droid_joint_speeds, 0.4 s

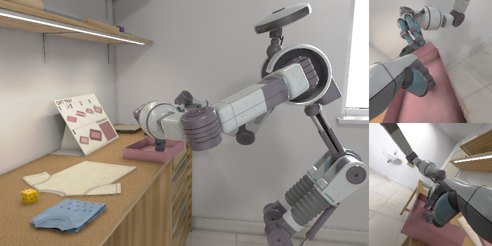R joints 50 33 -11 114 95 -74 -45, 620 -101 111, 7 53 -85, 14 83 53, 28, tips 23 36 151, 30 80 152, 6 88 153. L joints 94 44 -75 101 102 -55 -47, 668 26 21, 0 -15 -99, 4 99 -15, 0, tips 18 -57 150, 30 -64 154, 4 -61 153. Torso joints 391. Base. Camera 310 1510 428, 16 -97 -17, -99 -16 0

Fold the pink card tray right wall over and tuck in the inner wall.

[0.05, -0.03, -0.07, -0.01, -0.06, 0.01, 0.04, 0.96, -0.002, -0.004, 0.004, 0.002, -0.005, 0.001, 0.000, -0.014, 0.000, 0.00, 0.00, 0.00, 0.00, 0.00, 0.00, 0.00, 1.00, 0.000, 0.000, 0.000, 0.000, 0.000, 0.000, 0.000, 0.000, 0.000, 0.000, 0.000, 0.000, 0.000]
